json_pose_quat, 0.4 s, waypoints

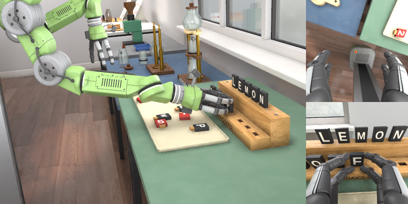R 600 -397 63, 93 -21 -31, -22 -98 0, 33, tips 18 -24 147, 18 25 147, -18 15 144, -18 -15 144. L 346 169 147, 6 -5 -100, 10 -99 5, 126, tips 18 74 147, 18 -74 147, -18 -74 147, -18 74 147. Base. Camera -14 -1406 460, 33 89 -31, 93 -36 -8
{"right": {"position": [0.600, -0.397, 0.063], "rotation": [0.065, 0.805, -0.089, 0.584], "gripper": 0.033, "thumb": [0.018, -0.024, 0.147], "index": [0.018, 0.025, 0.147], "middle": [-0.018, 0.015, 0.144], "ring": [-0.018, -0.015, 0.144]}, "left": {"position": [0.346, 0.169, 0.147], "rotation": [0.025, 0.998, 0.049, 0.028], "gripper": 0.126, "thumb": [0.018, 0.074, 0.147], "index": [0.018, -0.074, 0.147], "middle": [-0.018, -0.074, 0.147], "ring": [-0.018, 0.074, 0.147]}, "base": [0.000, 0.000, 0.000]}

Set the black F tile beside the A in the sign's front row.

{"right": {"position": [0.600, -0.396, 0.062], "rotation": [0.065, 0.805, -0.089, 0.583], "gripper": 0.039, "thumb": [0.018, -0.027, 0.147], "index": [0.018, 0.027, 0.147], "middle": [-0.018, 0.018, 0.144], "ring": [-0.018, -0.018, 0.144]}}
